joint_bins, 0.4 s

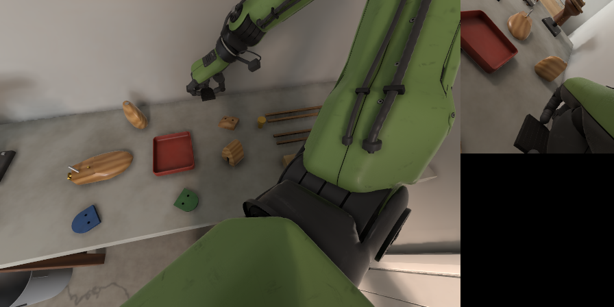R joints -27 134 112 22 80, 494 -266 63, 22 -6 -97, 40 92 3, 23, tips 17 20 107, 17 73 108, 6 43 69, -10 40 61. Torso joints 487. Base. Camera 103 -43 427, 40 -33 -86, -63 -78 0

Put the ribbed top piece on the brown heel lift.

149 143 124 152 123 23 128 128 128 128 128 128 128 129 125 128 129 126 128 128 128 128
